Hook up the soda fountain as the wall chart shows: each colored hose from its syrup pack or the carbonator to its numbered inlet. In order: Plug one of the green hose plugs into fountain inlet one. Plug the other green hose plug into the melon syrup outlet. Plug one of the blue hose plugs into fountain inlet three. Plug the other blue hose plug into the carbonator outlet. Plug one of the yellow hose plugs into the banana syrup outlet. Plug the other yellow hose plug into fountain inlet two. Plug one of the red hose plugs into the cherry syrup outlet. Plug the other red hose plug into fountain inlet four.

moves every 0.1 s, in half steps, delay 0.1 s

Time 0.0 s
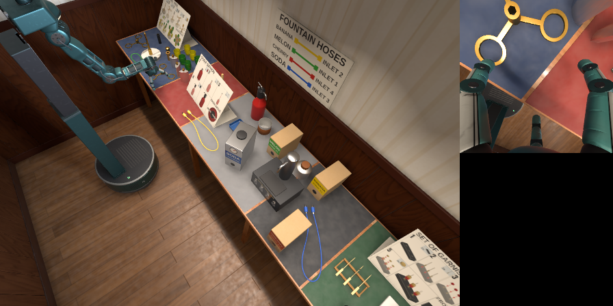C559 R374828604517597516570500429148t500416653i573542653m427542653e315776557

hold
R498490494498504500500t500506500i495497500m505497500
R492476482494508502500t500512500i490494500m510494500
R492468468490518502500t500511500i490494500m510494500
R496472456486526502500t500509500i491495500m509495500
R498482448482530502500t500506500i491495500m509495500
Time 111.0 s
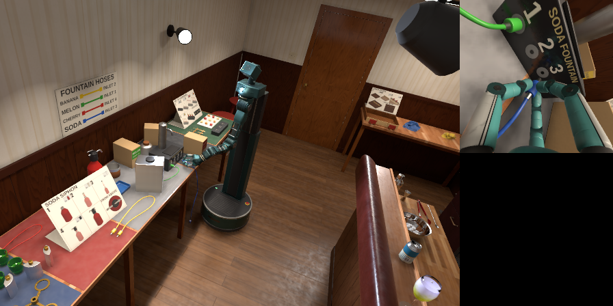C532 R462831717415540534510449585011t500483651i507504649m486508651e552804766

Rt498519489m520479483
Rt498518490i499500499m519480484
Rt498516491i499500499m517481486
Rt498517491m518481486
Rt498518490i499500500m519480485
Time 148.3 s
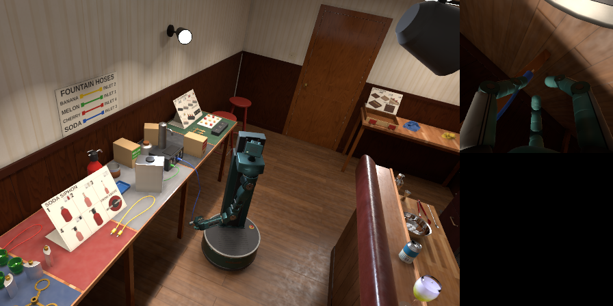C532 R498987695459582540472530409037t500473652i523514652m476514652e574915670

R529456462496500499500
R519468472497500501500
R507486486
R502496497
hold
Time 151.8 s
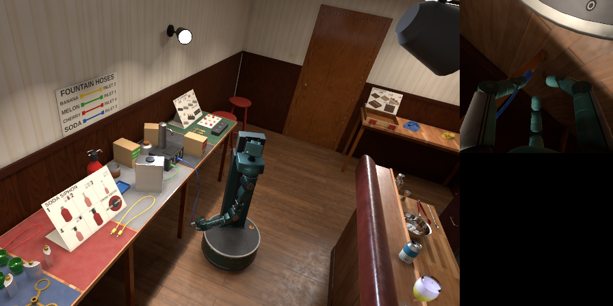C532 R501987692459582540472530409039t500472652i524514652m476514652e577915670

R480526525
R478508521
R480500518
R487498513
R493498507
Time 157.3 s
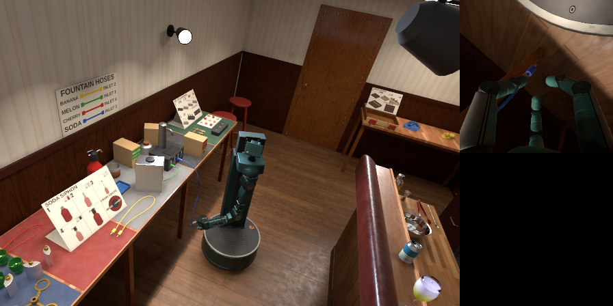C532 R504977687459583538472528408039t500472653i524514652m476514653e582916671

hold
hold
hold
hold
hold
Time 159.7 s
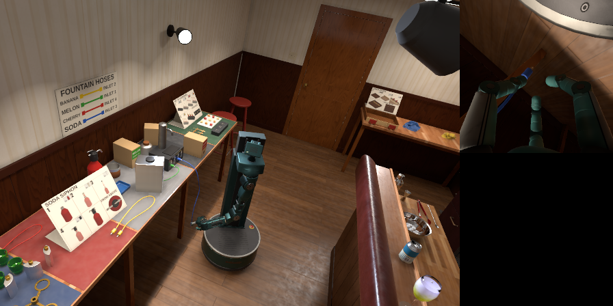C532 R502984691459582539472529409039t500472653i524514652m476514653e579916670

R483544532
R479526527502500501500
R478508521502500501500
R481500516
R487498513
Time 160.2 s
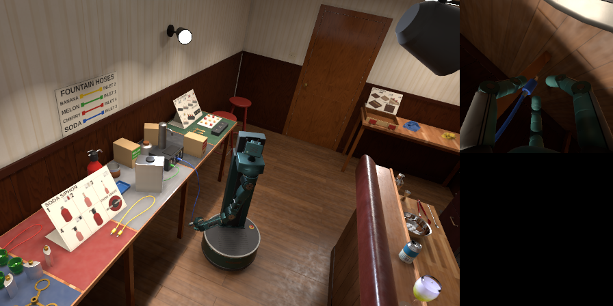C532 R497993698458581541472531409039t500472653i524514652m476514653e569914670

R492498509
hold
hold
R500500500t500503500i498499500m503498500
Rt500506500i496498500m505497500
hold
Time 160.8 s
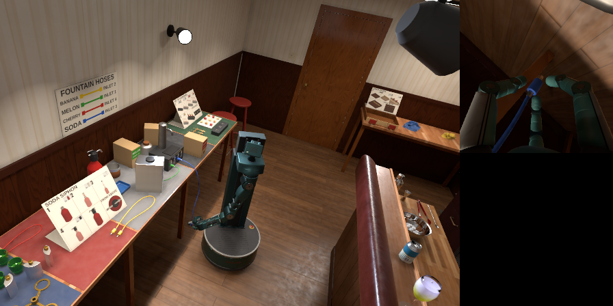C532 R495992700458581541472532409038t500473653i524514652m476514653e567913670

Rt500506500i496498500m505497500
Rt500505500i496498500m505497500
Ri496498500
Rt500503499i497498499m504498498
Rt500508497i491495496m510494495
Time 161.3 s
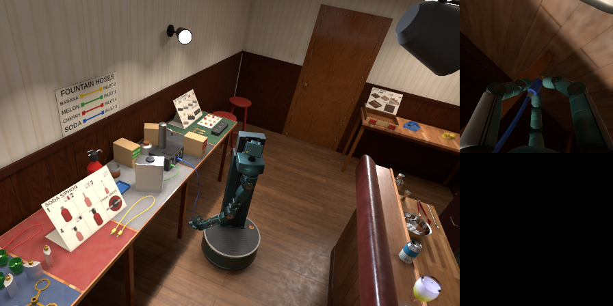C532 R495992701458581541472532409023t500481653i518510652m483510653e567913670

Rt500513494i485492492m516491491
Rt500522488i477487484m525485483
Rt500529480i472484477m535480471
Rt500527483i477487482m532481474
Rt500523486i482490487m529483478
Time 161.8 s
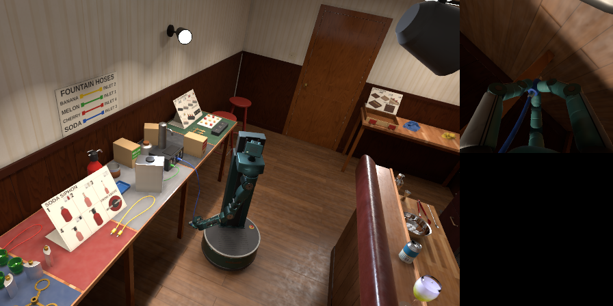C532 R495992701458581541472532409012t500484651i509505648m486508652e567913670

Ri483490488
Rm529482478
R502496497
R509482484497502505500m529482478
R517468465492504509500m528482478
R520458446486510517500m528482478
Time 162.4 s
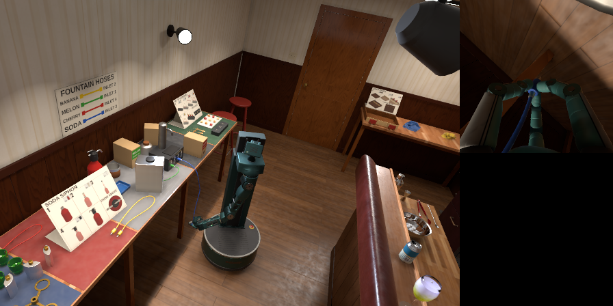C532 R495991699457581541471530409012t500484651i509505648m485508652e569914670

R518454432480514522500t500526484i479488485m532480474
R515456428476516525500t499529481i476486481m535478469
R511460430474516524500t499531478i473485477m537476464
R508462435474516524500t499531478m537476464
R505464436474516524500t499531478m537476464
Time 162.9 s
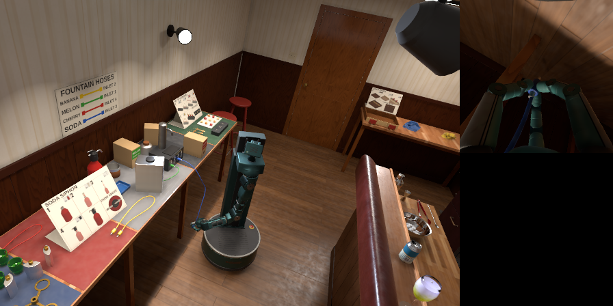C532 R499979682446578532457508410011t500485651i509505648m486508651e581916670

R506466438473516522500t499531478m537476464
R504466442471516521500t499531478m537476464
R502466443469518520500t499531478m537475464
R501466442470518518500t499531478m537475464
R500466444470516518500t499531478m537475464
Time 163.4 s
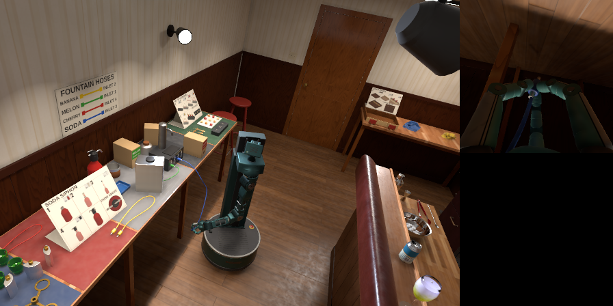C532 R500970666435573523445476420011t500485651i509505648m486508651e585916671

R498466446469516517500t499531478m537475464
R499468448469516517500t499529480i476487480m535476467
R499466448469516517500t499524485i482490487m529478475
R498466450468514515500t499523486i484491489m527479477
R498466450467514513500t499523486m528479477
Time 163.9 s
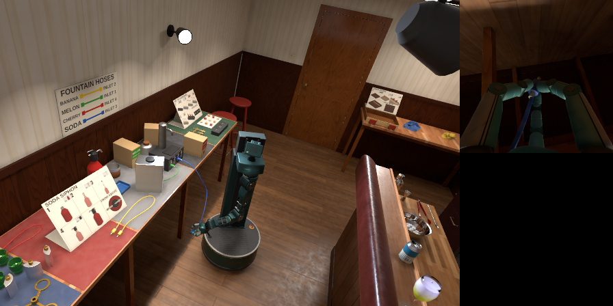C532 R500961651426566514441447440011t500485651i509505648m486508651e586916671

R497466452467516513500t499523486i484492490m528479477
R496466453467516513500t499523486i484492490m528479477
R496466453467514513500t499523486i485492490m528478476
R494468455468512512500t499523486i485492490m528478476
R496472463473510508500t499523486i485492490m528478476
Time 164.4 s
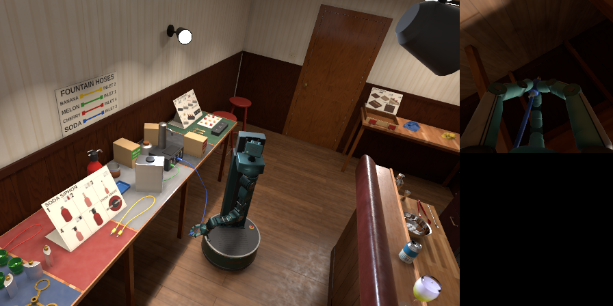C532 R499951638420559506442425468012t500484651i509505648m486508652e585916670

R495478472478508507500t499523486i485492490m528478476
R499488484488504504500t499523486i485492491m528478476
Rt499524486i485492491m528478476
Rt499524486i486493491m528478476
Rt499524486i486493491m528477476
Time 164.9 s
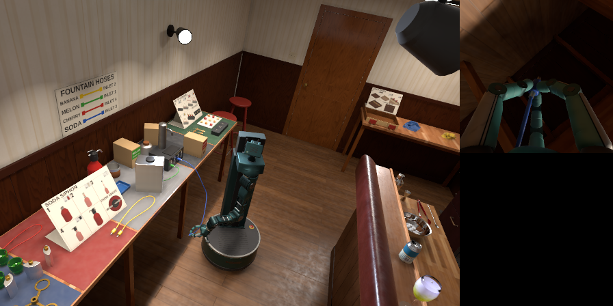C532 R498947632417556502444418484012t500484651i509505648m486508652e585916669

Rt499524485i486493491m528477475
R500496500t499524485i486493491m528477475
R500490500t499524485i486493491m528477475e500490500
R498484499t499524485i486493492m528477475e500482500
R500478500t498524485i487493492m528477475e500474500
R500472500t498524485i487493492m528477475e500470500
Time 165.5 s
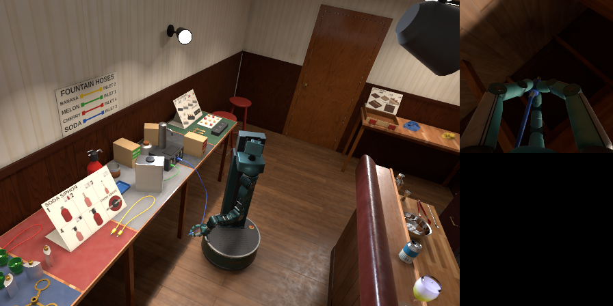C532 R498944632417556502444419483012t500484651i509505648m486508651e585914669

R500464500t498524485i487493492m528477474e500464500
R500458500t498524485i487494492m528476474e500460500
R500452500t498524485i487494492m528476474e500458500
R500446500t498524485i487494493m528476474e498456499
R500448500t498525485i488494493m528476474e498456499
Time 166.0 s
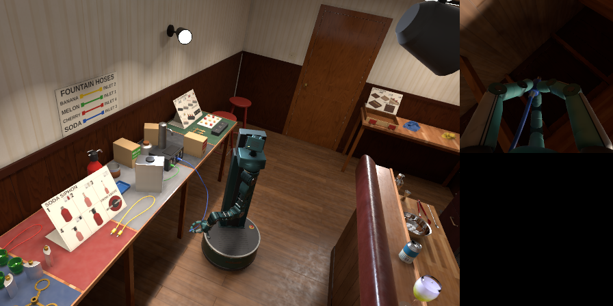C532 R498933632417556502444419483012t500484651i509505648m486508651e585905669

R500454500t498525485i488494493m529476474e500456500
R500458500t498525485i488494493m529476474e500458500
R500460500t498525484i488494493m529476473e500458500
R500458500t498525484i488494493m529476473e500458500
R500456500t498525484i489494493m529475473e500458500
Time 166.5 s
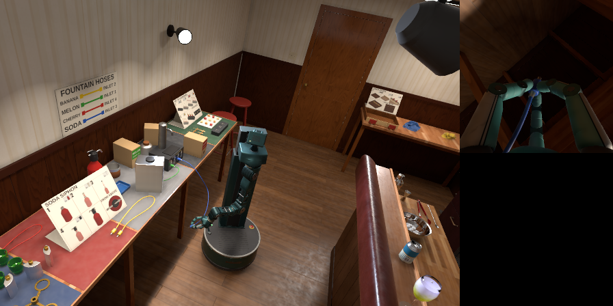C532 R498921632417556502444419483012t500484651i509505648m486508651e584893669

R500458500t498525484m529475473e500458500
R500458500t498525484i489495494m529475473e500458500
R500460500t498525484i489495494m529475473e500458500
R500460500t498525484i489495494m529475473e502458501
R500458500t498525484i490495495m529475473e500456500
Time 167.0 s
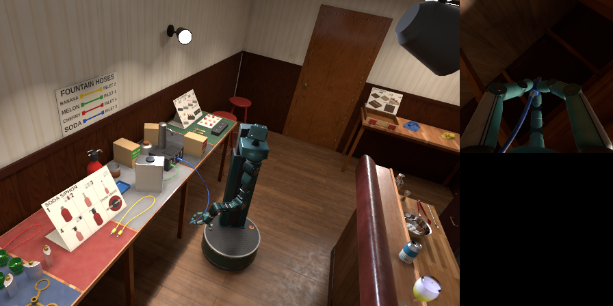C532 R498910632417556502444419483012t500484651i509505648m486508651e584882669

R500454500t498525484i490495495m529475473e500456500
R500454500t498525484i490495495m529475473e500458500
R500456500t498525484i490495495m529475473e500458500
R500460500t498525484i490495495m529474472e500458500
R500460500t498525484i490496495m529474472e500458500
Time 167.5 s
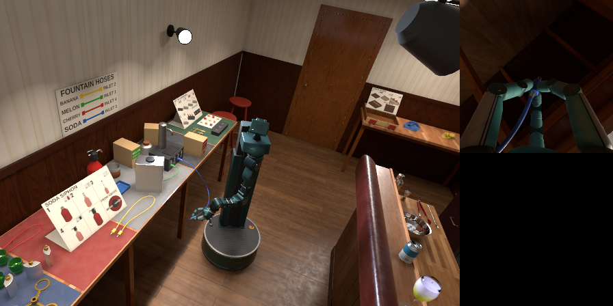C532 R498899632417556502444419483012t500484651i509505648m486508651e584871669

R500460500t498525484i490496495m529474472e502458501
R500456500t498525484i491496495m529474472e500458500
R500456500t498526484i491496495m529474472e500458500
R500458500t498526484i491496496m529474472e500458500
R500458500t498526484i491496496m529474472e500458500
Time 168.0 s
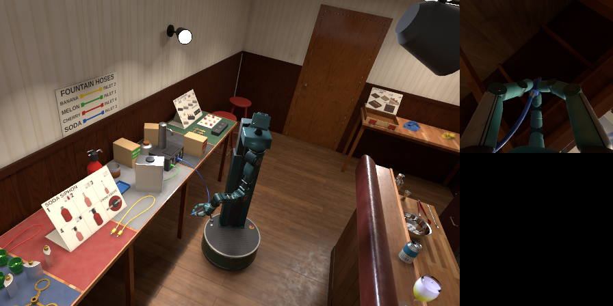C532 R498887632417556502444419483012t500485651i509505648m486508651e584860669

R500458500t498526484i491496496m529474472e500458500
R500460500t498526483i491496495m529474471e500458500
R500458500t498526483i491496495m529474471e500458500
R500456500t498526483i491496496m529473471e500458500
R500456500t498526483i492497496m529473471e500458500
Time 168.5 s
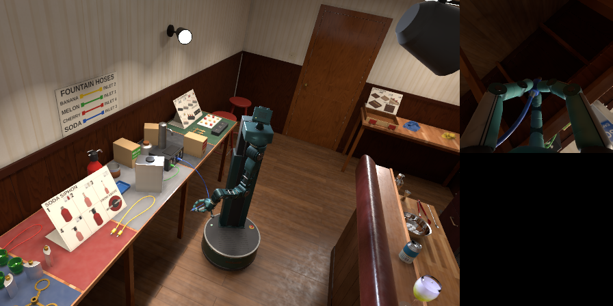C532 R498876632417556502444419483012t500485651i509505648m486508651e584849669

R500458500t498526483i492497496m529473471e500458500
R500460500t498526483i492497496m529473471e502458501
R501458498t498526483i492497496m529473471e500458500
R501460498t498526483i492497496m529473471e502458501
R500458500t498526483i492497497m529473471e500458500
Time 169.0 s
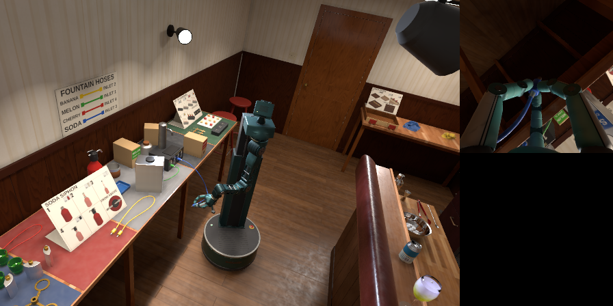C532 R498865632417556502444419483012t500485651i509505648m486508651e584837669

R500456500t498526483i492497497m529473471e500458500
R500456500t498526483i492497497m529473471e500458500
R500458500t498526483i492497496m529473471e500458500
R500460500t498526483i492497496m529473471e502458501
R500466500t498526483i492497497m529473471e503458502
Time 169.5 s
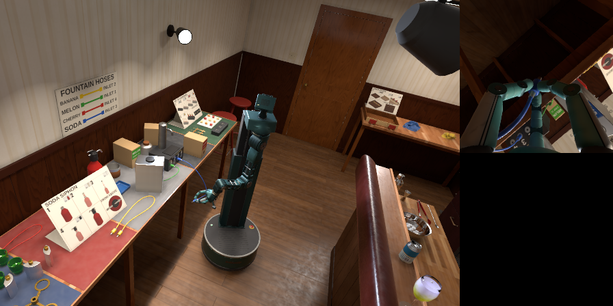C532 R498854632417556502444418483012t500485651i509505648m486508651e584826669

R502472501t498526483i492497497m529473471e503460502
R502478501t498526483i492497497m529473471e502470501
R500486500t498526483i492497496m529473471e500484500
R500492500t498526483i492497496m529473471e500494500
Rt498526483i492497496m529473471
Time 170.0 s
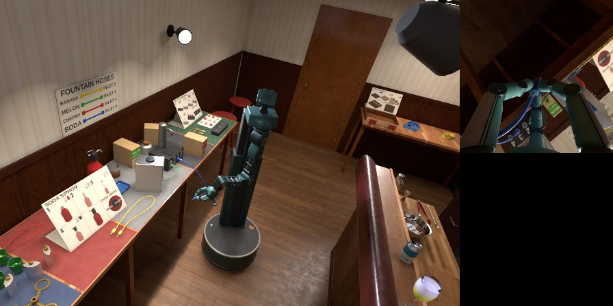C532 R498849632417556502444419483012t500485651i509505649m486508651e585818669

Rt498526483i492497497m529473471
Rt498526483i492497497m529473471
Rt498526483i492497497m529472471
Rt498526483i492497496m529472471
R497498498494502501500t498526483i492497496m529472471
R491496496486504503500t498526483i492497496m529472471
R483492496478508504500t498526483i492497497m529472471
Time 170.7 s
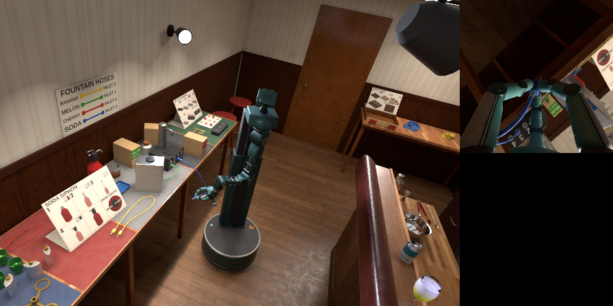C532 R497848631417556501445418486012t500485651i509505649m486508651e585818669

R478488497472510505500t498526483i492497497m529472471
R471486497468510507500t498526483i492497497m529472471
R465484498467510506500t498526483i492497496m529472471
R460482502467512506500t498526483i492497496m529472471
R455478506467512506500t498526483i492497496m529472471
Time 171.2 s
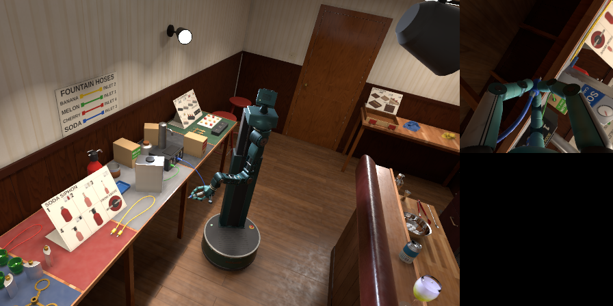C532 R490845631414551494449415514012t500485651i509505649m486508651e585818670

R453476509467512506500t498526483i492497497m529472471
R449472511468512505500t498526483i492497497m529472471
R446472512468512505500t498526483i492497497m529472471
R445472513468514505500t498526483i492497496m529472471
R445472516468514505500t498526483i492497496m529472471
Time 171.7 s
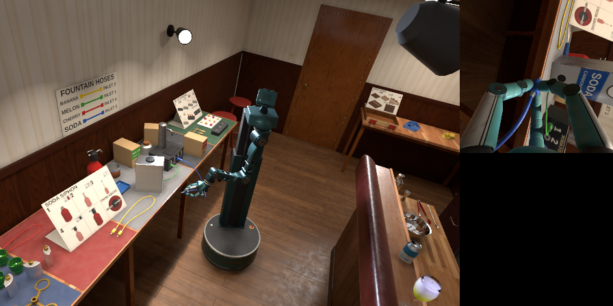C532 R476838633411544490457422544012t500485651i509505649m486508651e580817670

R446472519469514503500t498526483i492497496m529472471
R451472522469516503500t498526483i492497497m529472471
R455474523471516504500t498526483i492497497m529472471
R458480522471516504500t498526483i492497497m529472471
R455488523469516506500t498526483i492497496m529472471
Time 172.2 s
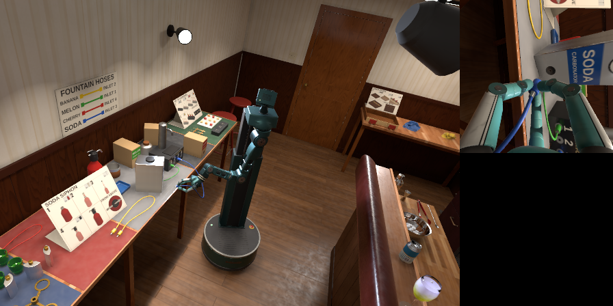C532 R463831639408538492467437570012t500485651i509505649m486508651e573816670

R454498517473514504500t498526483i492497496m529472471
R454508510484510501500t498526483i492498496m529472471
R464510502494504501500t498526483i492498496m529472471
R483508500t498526483i492498497m529472471
R496502499t498526483i492498497m529472471
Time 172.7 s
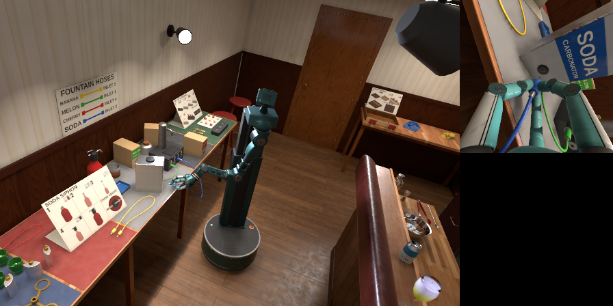C532 R452831642407535494475448582012t500485651i509505648m486508651e566814670

Rt498526483i492498497m529472471
Rt498526483i492498497m529472471
Rt498526483i492498497m529472471
Rt498526483i492498497m529472471
Rt498526483i492498497m529472471
Rt498526483i492498497m529472471
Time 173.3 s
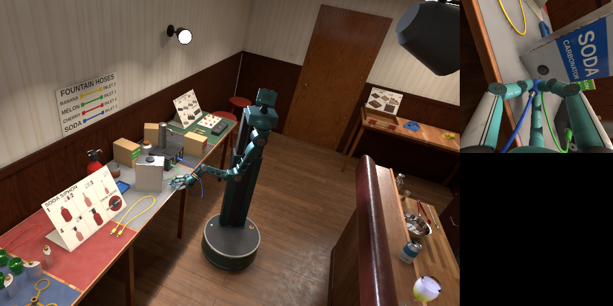C532 R452831642407535494475448582012t500485651i509505649m486508651e566814670

Rt498526483i492498497m529472471
Rt498526483i492498497m529472471
Rt498526483i492498496m529472470
Rt498526483i492498496m529472470
Rt498526483i492498497m529472471
